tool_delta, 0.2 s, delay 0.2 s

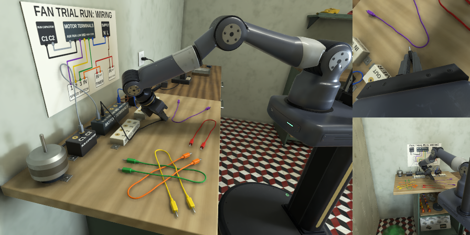R -29 373 749, 46 76 45, 70 0 -71, 10. Base. Camera 388, 3 44 90, 100 -6 0

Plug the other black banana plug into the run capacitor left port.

R511503476505494505490 B500500500
